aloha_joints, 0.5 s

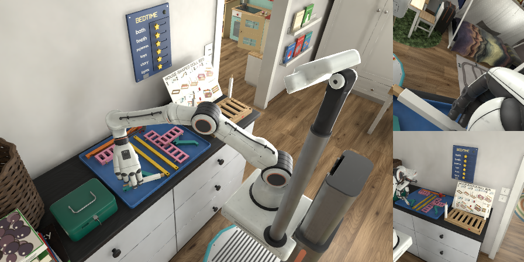R joints -26 51 60 -114 -113 84, 561 348 74, 0 1 -100, -90 44 0, 12, tips 21 51 176, 34 84 178, 8 84 177, -15 60 80, -31 59 72. Torso joints 571. Base. Camera -156 758 1086, 49 -57 -67, -75 -66 2
[-0.450, 0.899, 1.046, -1.989, -1.977, 1.469, 0.09, 0.021, 0.051, 0.176, 0.034, 0.084, 0.178, 0.008, 0.084, 0.177, -0.015, 0.060, 0.080, -0.031, 0.059, 0.072, 0.571, 0.000, 0.000, 0.000]

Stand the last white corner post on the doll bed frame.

[-0.234, 0.819, 1.143, -1.854, -2.078, 1.306, 0.00, 0.025, 0.079, 0.166, 0.031, 0.069, 0.172, 0.008, 0.071, 0.171, -0.015, 0.061, 0.079, -0.030, 0.059, 0.072, 0.571, 0.000, 0.000, 0.000]
